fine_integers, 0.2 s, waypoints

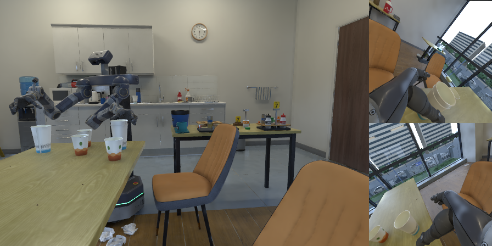R 680 79 966, 15 84 -52, 98 -18 -1, 96, tips 15 -12 123, 21 106 124, 4 106 125, -13 107 122, -28 104 102. L 457 560 903, 89 37 -28, 38 -92 -1, 96, tips 15 12 123, 21 -106 124, 4 -106 125, -12 -107 122, -28 -104 102. Base. Camera 1344 1377 1022, -89 -44 -13, -44 90 -1
67989,7947,96640,-17687,-14641,-9811,9600,1496,-1204,12306,2111,10565,12424,396,10633,12532,-1254,10669,12163,-2815,10435,10223,45690,55969,90288,-22923,-4518,-17184,9600,1531,1248,12294,2102,-10613,12392,403,-10599,12542,-1235,-10673,12170,-2847,-10449,10217,0,0,0

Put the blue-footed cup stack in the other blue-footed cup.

68285,8372,96276,-17657,-14583,-9909,9600,1492,-1200,12307,2112,10562,12425,393,10631,12533,-1256,10666,12164,-2816,10434,10224,45805,56601,89911,-22699,-4695,-17356,9600,1535,1248,12296,2097,-10608,12394,407,-10616,12540,-1231,-10690,12165,-2849,-10477,10192,14,4,0
